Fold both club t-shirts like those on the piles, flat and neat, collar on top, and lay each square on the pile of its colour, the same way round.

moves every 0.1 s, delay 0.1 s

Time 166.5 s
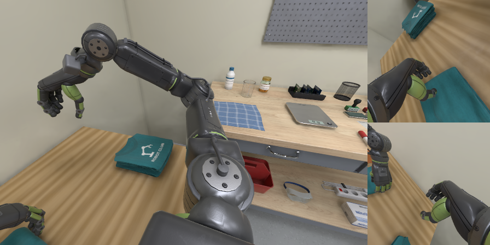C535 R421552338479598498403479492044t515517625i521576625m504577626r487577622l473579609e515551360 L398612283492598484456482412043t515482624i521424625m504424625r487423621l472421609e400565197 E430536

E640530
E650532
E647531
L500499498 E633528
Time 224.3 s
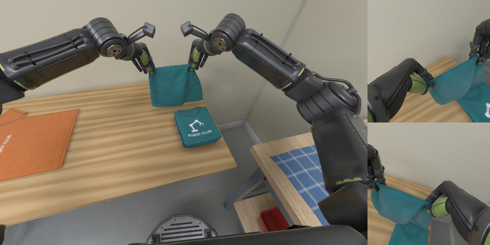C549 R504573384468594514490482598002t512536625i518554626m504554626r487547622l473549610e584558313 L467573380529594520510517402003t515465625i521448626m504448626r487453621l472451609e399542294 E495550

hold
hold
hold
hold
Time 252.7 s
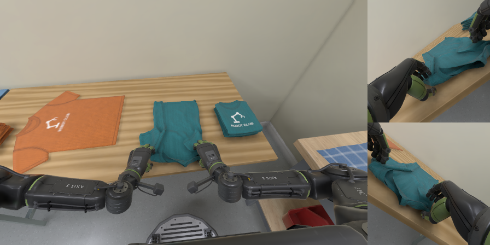C549 R514639323483590539478458588042t515518624i521576625m504574625r488573622l472576609e605597280 L464639319510590542497542409038t515480624i521427625m504428625r487429621l472427610e386585272 E495550

R501496496 L500497495
R500493496 L500494496i500501500
R500489495 L500490496
R501482496499499499500 L500484496500501500500
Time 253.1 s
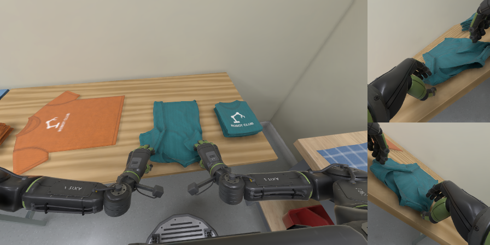C549 R514637321482590539478458588042t515518625i521576626m504575626r487575622l472578609e605597279 L464638317510590542496542409036t515479624i521428625m504428625r487427621l473426610e385585271 E495550

R501477497498497498500 L500479496499502501500
R502475502497494497500e508480511 L500478500497504502500e495482506
R505475506496491496500e512471512 L501480503494507503500
R508476510495489495500 L502483506493508504500
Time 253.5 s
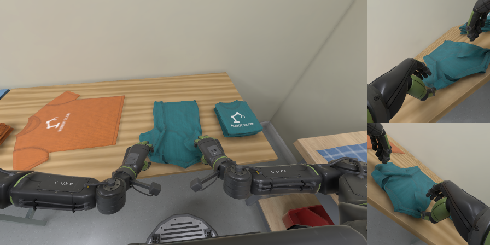C549 R515628321483592535471462588042t515518625i521576626m504575626r487576622l472578609e607593282 L465630317510592538492539408036t515479624i521428625m504428625r487427621l473426610e383580272 E495550

R510478514494489495500 L503484508494509504500
R513480519494490496500 L503486511494509504500
R515483523495490496500 L503487514494508504500
R516487526495490496500 L503491516494508503500
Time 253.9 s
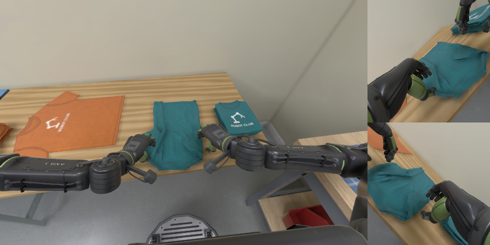C549 R519620328485596525455471584042t515518625i521576626m504575626r487576622l472578609e614578285 L465624321508596528478529407036t515479624i521428625m504428625r487427621l473426610e381570275 E495550

R516491527495491496500 L503494517495507503500
R513494522496494497500 L502496514496505502500
R508497514498496499500 L502497509498503501500
R504499506 L500498504
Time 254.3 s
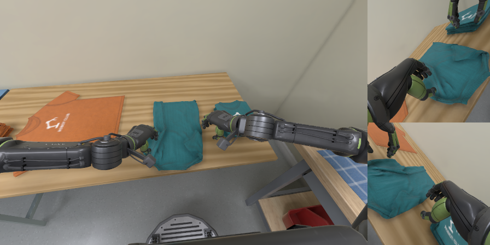C549 R525617338488598517444479580042t515518625i521576626m504575626r487576622l472578609e618568284 L466622327507598520469521407036t515479624i521428625m504428625r487427621l473426610e382563278 E495550

L500499500500501500500
L499499499
hold
hold
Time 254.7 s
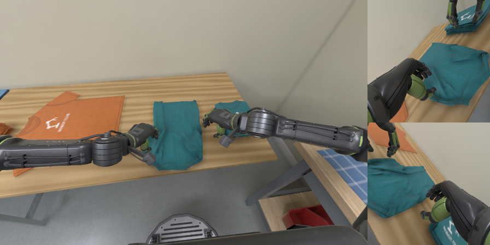C549 R526617339487598517443479579042t515518625i521576626m504575626r487576622l472578609e618567284 L467621328507598520467521408036t515479624i521428625m504428625r487427621l473426610e382563279 E495550

hold
hold
L499500499
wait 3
B503500500
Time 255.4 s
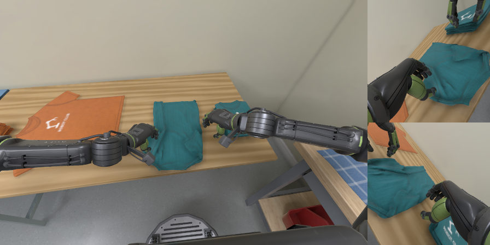C549 R526617339487598517443479579042t515518625i521576626m504575626r487576622l472578609e618567284 L466622328507598520468521408036t515479624i521428625m504428625r487427621l473426610e382563278 E495550

B512501500
B524502500
B536503500
B545504501
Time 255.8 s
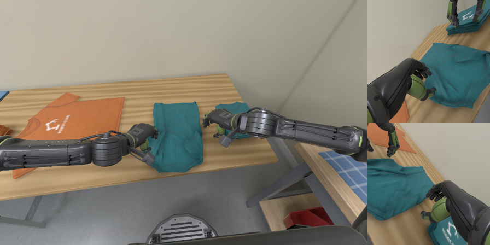C549 R526616340487598517443478579042t515518625i521576626m504575626r487576622l472578609e617567287 L466621329507598520468521408036t515479624i521428625m504428625r487427621l473426610e382563281 E495550

B550505501
R499499501 B551505500
R500498499500500499500 B547504500
B540503501
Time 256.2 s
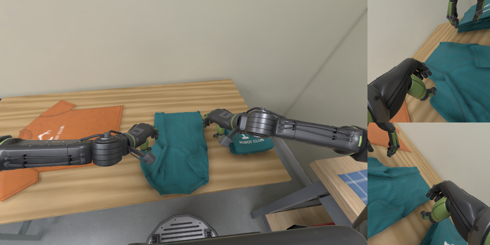C549 R526617339487598517443479579042t515518625i521576626m504575626r487576622l472578609e618567284 L466622328507598519468521408036t515479624i521428625m504428625r487427621l473426610e382563278 E495550

B531503501
R501498496 B519502500
hold
hold
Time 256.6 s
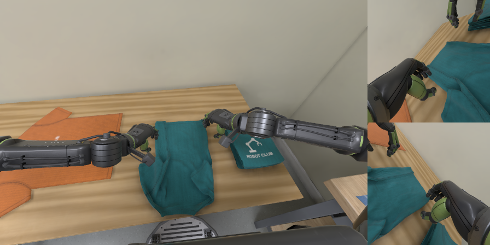C549 R526617338488598516443480580042t515518625i521576626m504575626r487576622l472578609e618567282 L467622327507598519467521408036t515479624i521428625m504428625r487427621l473426610e382563276 E495550

hold
hold
hold
hold
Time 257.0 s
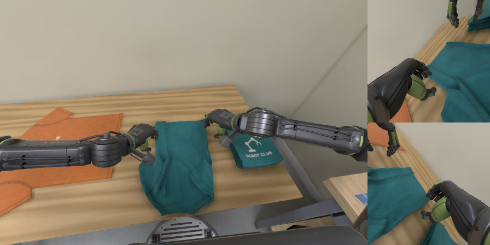C549 R526616339488598517443479579042t515518625i521576626m504575626r487576622l472578609e618567285 L466621328507598520468521408036t515479624i521428625m504428625r487427621l473426610e382563279 E495550

hold
hold
hold
hold
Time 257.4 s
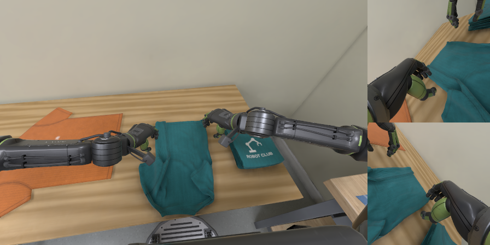C549 R526617339488598517443480579042t515518625i521576626m504575626r487576622l472578609e618567284 L466622328507598520467521408036t515479624i521428625m504428625r487427621l473426610e382563278 E495550

R500500501500499500500t500504500i500498500m500499500r500497500l500497500 L502500498500501500500r500502500l500502500
R499501504500497500500t500510498i500495499m500497499 L505500497500502500500t500494500i500503500m500501500
R498502507499493499500t500506499i500497499m500498499 L509501493499504501500t500498500i500502500m500502500
R499504510499490498500t501510498i500494499m500497499 L513502490498507501500t500494499i500503499
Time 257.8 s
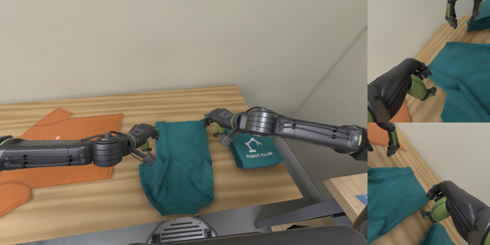C549 R526617340488598516441480578037t515522624i521574626m504574625r487573622l472576609e618567285 L467622327507598520466521408035t515478624i521428625m504428625r488429621l473427610e383563279 E495550

R499506514499487498500t500496501i500501500m500499500 L518502487498509502500t500501500i501500500m500499500
R498507517499485498500m500500501 L522502485498510502500i500499500m500501500
R497507519499484498500 L524503484498511502500i500499501
R498507520499484498500 L525504484497512502500m500501500
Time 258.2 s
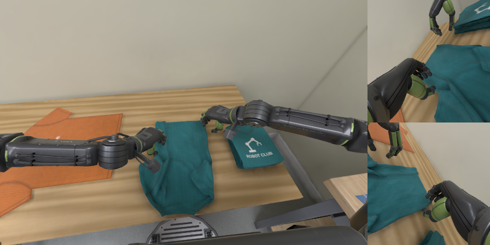C549 R525620346488599512427483566033t515524624i521571625m504572625r487573621l472575609e616565288 L475623323507599516455517412031t515475624i521430625m504428625r488429621l473427610e386563283 E495550

R498507520499483498500 L525504483497512502500e517498517
R498507520499483498500 L525503483498512502500e517497517
R498507520499483498500 L524503483498512502500e518498516
R497508519499483497500 L524504483497511502500e519499516
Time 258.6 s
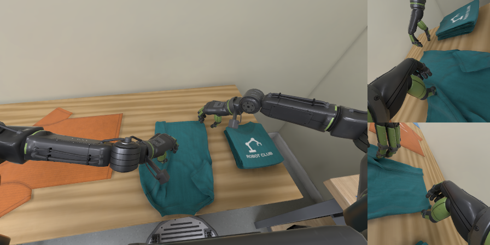C549 R524623355489599508413486547036t515521624i521573625m504573626r487573621l472575609e610563295 L486625316506599511439512421032t515476624i521430626m504430625r488429621l473427610e393563290 E495550

R497508519499482497500 L524504483497511502500
R497507519499482498500 L525503483497512502500
R497507519499483498500 L524503483497512501500
R497507518499484498500 L523503484498511501500
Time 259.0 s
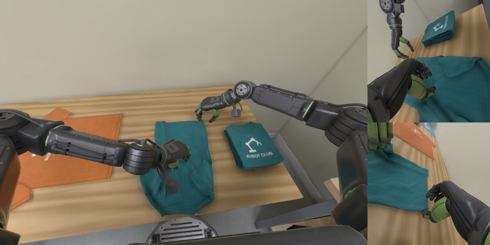C549 R523627364490599503403490523036t515521624i521573625m504573626r487573621l472575609e600567303 L496627309504600505426506433032t515476624i521430626m504430625r488429621l473427610e402563297 E495550

R497505515500486498500 L520503486498509501500
R498504511500489498500 L516502488498508501500
R498502507500493499500 L510501492499505501500
R499500504500496499500 L506500495500503501500
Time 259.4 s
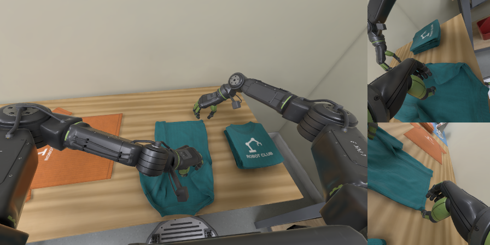C549 R522630370492600500400492503036t515521624i521573625m504573626r487573621l472575609e588571309 L505629303502600502417503444032t515476624i521430626m504430625r488429621l473427610e411563301 E495550

R499500501
L500499498
R500499499500500500500
hold
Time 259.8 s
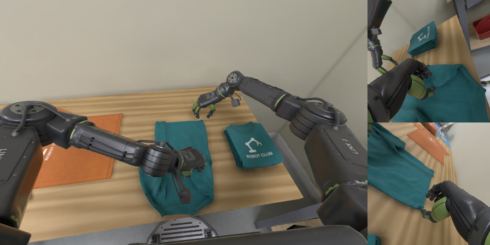C549 R522630372493600500400493499036t515521624i521573625m504573626r487573621l472575609e585571310 L507629302501600502416502446032t515476624i521430626m504430625r488429621l473427610e413563302 E495550

L500499499
hold
R499501498 L500501499
R499503498 L500503498
R500506497 L500506497e501503500
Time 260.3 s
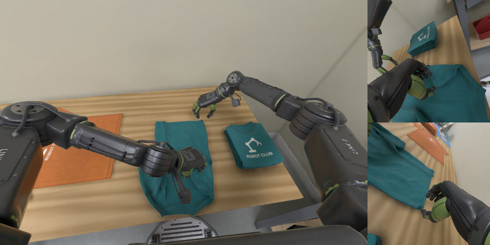C549 R522631372493600500400493499036t515521624i521573625m504573626r487573621l472575609e585571310 L507630302501600501416502446032t515476624i521430626m504430625r488429621l473427610e413563302 E495550

R500509497 L501509497e502505500
R500511497 L501511498e502506500
R500511497 L501511498e501509499
R500511497 L501511498e501511498
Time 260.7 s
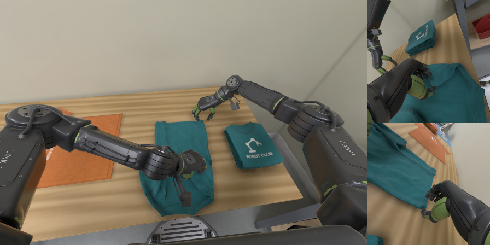C549 R522635371493600500400493499036t515521624i521573625m504573626r487573621l472575609e584573310 L507634301501600502416502446032t515476624i521430626m504430625r488429621l473427610e414566302 E495550

R499511498 L501511499e501508499
R498511498 L501512499
R498510498 L501511499
R498507499 L501507499
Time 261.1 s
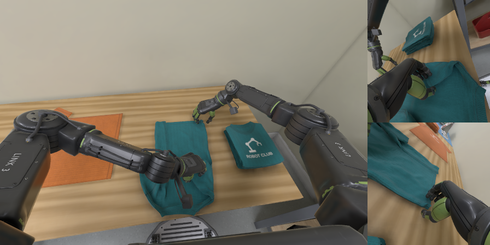C549 R522640371493600500400493499036t515521624i521573625m504573626r487573621l472575609e583576310 L508639301501600501416502446032t515476624i521430626m504430625r488429621l473427610e415570301 E495550

R499504499 L501504499500500499500
R499501499 L500501499
hold
hold
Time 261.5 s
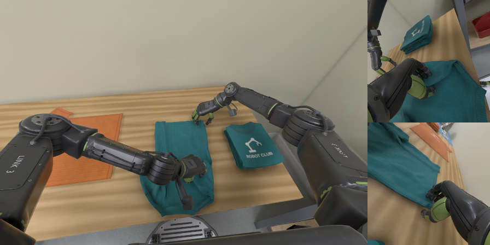C549 R521642371493600500400493499036t515521624i521573625m504573626r487573621l472575609e582577310 L509642301502600501416502446032t515476624i521430626m504430625r488429621l473427610e415572301 E495550

R499501499t500505500i500497501m500494500r500495500l500495500 L500500500t500496500i500506499m500505500r500505500l500504500
R498501499 L501500500
R497501498i500496500m500494500r500495500l500495500 L502500500i500506500r500505500l500504500
R496501498t499505500i500494500m500494500r500495500l500495500 Lt500497500i500504500m500505500r500505500l500505500
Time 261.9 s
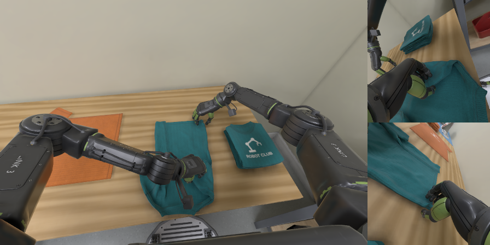C549 R521642371493600500400493499031t515523625i521570626m504568626r487568621l472571609e581577310 L509642301502600501416502446024t515473624i521435625m504434625r488433621l473431610e415572301 E495550

R496501498t500505500i500494500m500494500r500495500l500495500 L501499500t500497500i500504500r500505500l500505500
R496501498t500506500i500495500m500494500r500495500l500495500 L501498501i500505500m500505500r500505500l500506500
R496501498t500507500i500494500m500494500r500495500l500495500 L501498501t500497500m500505500r500505500l500506499
R496501498t500507500i500494500m500494500r500495500l500495500 L501499501t500497500i500504500m500505500r500505500l500506500
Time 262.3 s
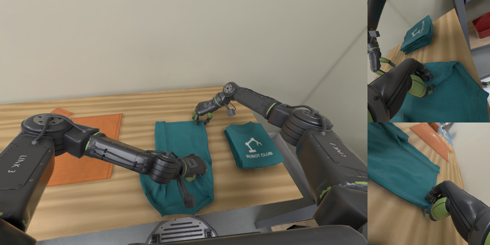C549 R520642371493600500400493499021t515526625i521564626m504561626r487563622l472565609e581577310 L510642302502600501416502446016t515470624i521440625m504439625r488439621l473437610e416572302 E495550

R496501498t500507500i500494500m500494500r500495500l501495500 L501499500t500496500i500505500m500505500r500505500l500506500
R496501498t500508499i500493499m500494499r500495500l501494500 L501498500t500496500i500505500m500505500r500505500l500505500
R497501498t500508499i500493499m500494499r500495500l500495500 L502498500t500496500i500505500m500505500r500505500l500506500
R497501498t500507500i500494500m500494500r500495500l500495500e497498502 Lt500496500i500505500m500505500r500505500l500506500
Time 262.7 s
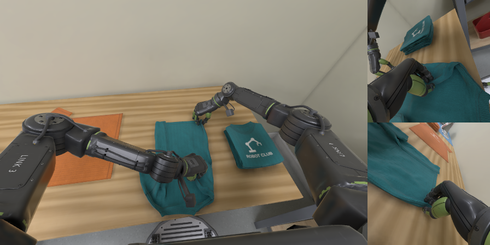C549 R519642371493600500400493499007t515533625i521556625m504554625r487556622l473559609e580577310 L510641302502600501416502446006t516466624i521445625m504445625r487445622l472444609e417572302 E495550

Rt500506500i500496500m500495500r500495500l500495500 L501499500t499496500i500505500m500505500r500505500l500506500
Rt500506500i500495500m500495500r500495500l500495500 Lt499496500i500506499m500505500r500505500
Rt500509499i500494498r500494500l500494500 Lt500495500m500505500r500504500
R500501499i500497499m500498499 L499499499t500494500
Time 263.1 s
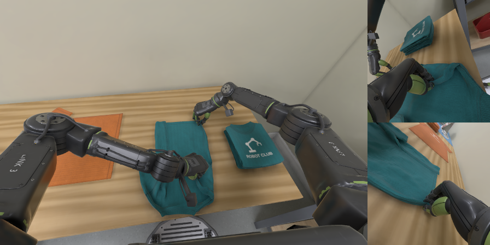C549 R518642371493600500400493499000t515536626i522552626m504550626r487550622l472552609e580576311 L511641303502600501416502446000t515464625i521449626m504451626r487451622l472451609e417572302 E495550

R500499499500500499500t501515496i499494498m500496498 L498497499t500493500
R499496499500500498500t502522492i498490496m501493496 L496495499501501499500t501490497i499506498m500504498
R497492498500500498500t503526489i498487495m501491496 L495492499501501497500t502482494i499511496m501506497
R496488498500500497500 L494490498502501497500t503476490i498515494m501508496
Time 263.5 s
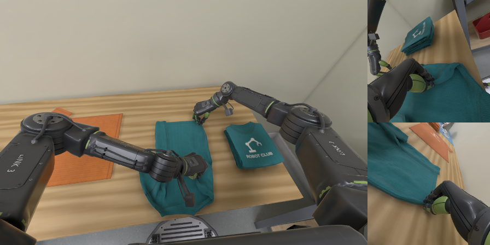C549 R518642370494600500400494499000t514538626i521552626m504550626r487547622l472549609e580576311 L510640302503600502415503447000t515462626i521450626m503452626r487453622l472451609e416572302 E495550

R496486499500500497500 L493489498502502497500
R496487499500500497500 L493489498502502497500
R496490498500500497500 L495491498502501497500
R497492498 L497494499
